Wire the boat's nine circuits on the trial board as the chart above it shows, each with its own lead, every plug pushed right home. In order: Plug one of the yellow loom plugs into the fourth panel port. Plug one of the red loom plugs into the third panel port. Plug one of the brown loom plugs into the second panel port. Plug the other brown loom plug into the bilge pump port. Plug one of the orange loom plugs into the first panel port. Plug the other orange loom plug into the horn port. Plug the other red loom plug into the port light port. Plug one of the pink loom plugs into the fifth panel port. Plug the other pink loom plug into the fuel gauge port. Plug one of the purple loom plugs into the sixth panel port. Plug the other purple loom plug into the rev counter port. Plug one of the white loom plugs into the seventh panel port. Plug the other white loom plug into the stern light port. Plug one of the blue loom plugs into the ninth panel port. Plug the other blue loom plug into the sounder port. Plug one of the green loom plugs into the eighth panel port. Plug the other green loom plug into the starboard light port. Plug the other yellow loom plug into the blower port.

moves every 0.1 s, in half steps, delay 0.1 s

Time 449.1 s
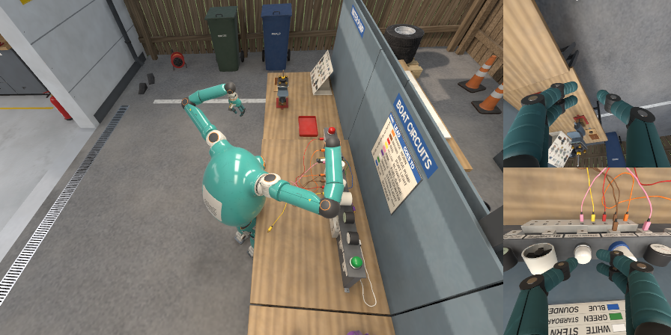C551 R600758441524597504519492598027t500478645i512521646m488521646e569726371 L462760582510597520412500547028t500523645i512478647m488478646e384726568

R560502483511580496500
R560502483511580494500
R560502483509578491500
R557502484507578490500
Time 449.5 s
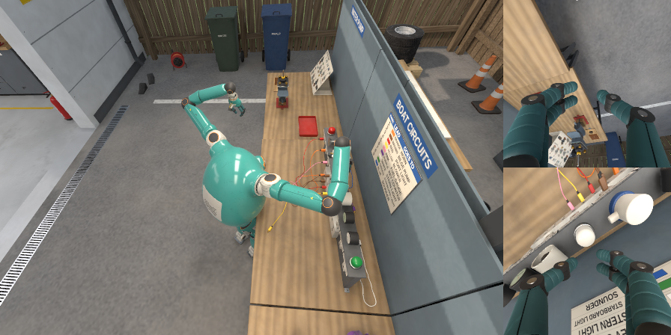C551 R614759437527596495570484570027t500478645i512521646m488521646e572728375 L462760582510597520412500547028t500523645i512478647m488478646e384726568

R559502485507580490500
R562502484506578487500
R568506484506576487500e523504537
R573510484503570488500
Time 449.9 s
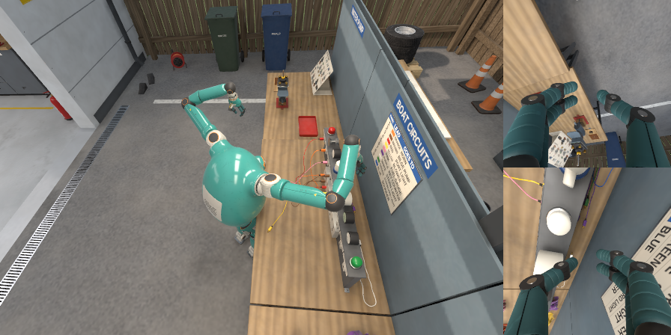C551 R627760433527595483595476518027t500478645i512521646m488521646e578730382 L462760582510597520412500547028t500523645i512478647m488478646e384726568

R570512490501550492500
R562516495501530494500
R537512497500514496500
hold
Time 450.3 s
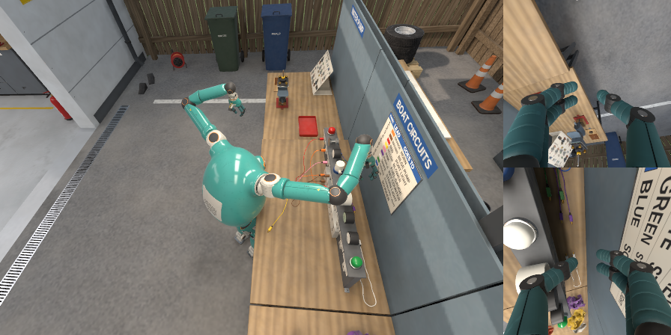C551 R640763431525594477596472492027t500478645i512521646m488521646e582732390 L462760582510597520412500547028t500523645i512478647m488478646e384726568

hold
hold
hold
Re498490499
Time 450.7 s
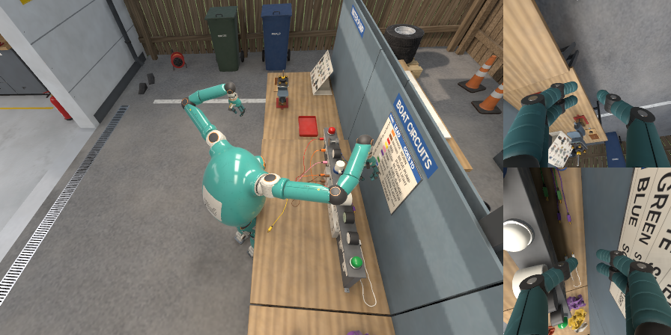C551 R640763431526594476595471492027t500478645i512521646m488521646e582732389 L462760582510597520412500547028t500523645i512478647m488478646e384726568

R500498500e495480498
Re495478498
R500498500e492478499 Le498500499
Re492480503
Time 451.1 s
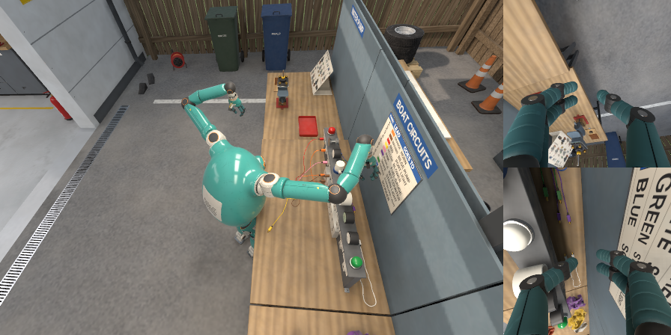C551 R640762431526594477595471492027t500478645i512521646m488521646e580727389 L462760582510597520412500547028t500523645i512478647m488478646e384725568

Re491480500
Re493480501
Re493482501
Re492478503
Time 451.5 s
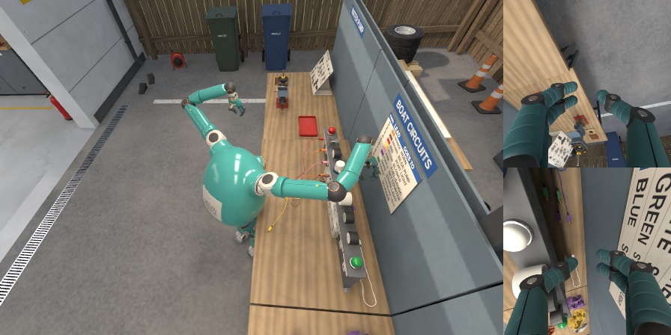C551 R640762431526594477596471492027t500478645i512521646m488521646e579723389 L462760582510597520412500547028t500523645i512478647m488478646e384726568

R500500500
Re492480503
hold
hold
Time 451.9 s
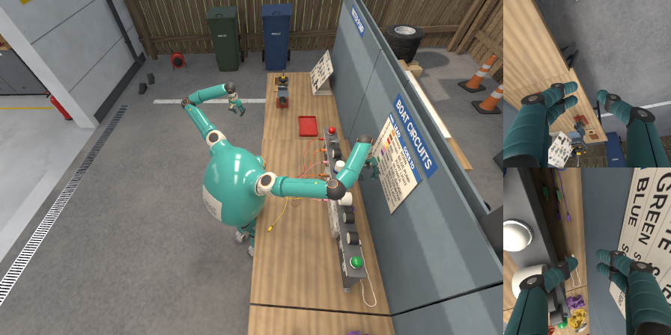C551 R640763431526594477596472492027t500478645i512521646m488521646e577719389 L462760582510598520412500547028t500523645i512478647m488478646e384726568

hold
R501500498
hold
R500504500
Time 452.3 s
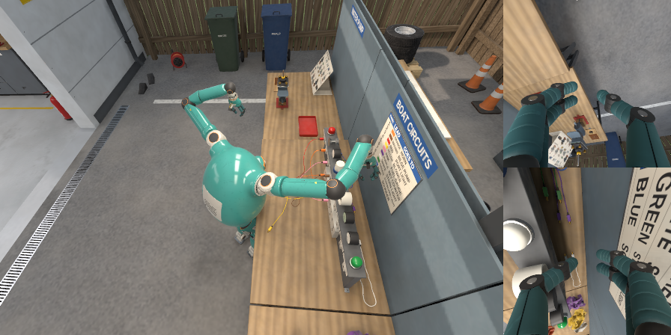C551 R640763431526594477596472492027t500478645i512521646m488521646e577720389 L462760582510597520412500547028t500523645i512478647m488478646e384726568

R504530500499500506500
R512564499501500513500
R519596497501500518500
R519612497503500519500
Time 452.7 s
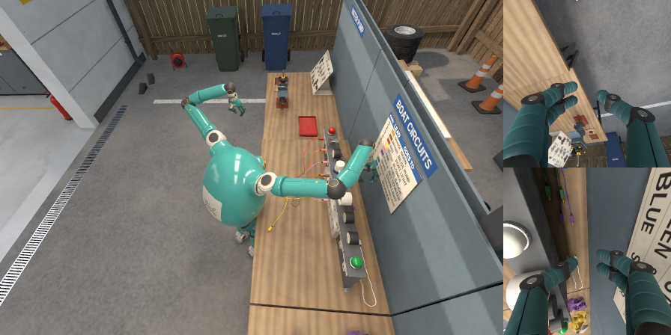C551 R642775431518596477598479492027t500478645i512521646m488521646e580722392 L462760582510597520412500547028t500523645i512478647m488478646e384726568

R512620499503500519500e520526524
R504616500502500516500e518528523
R500612500501500512500e517528521
R496614500501500512500
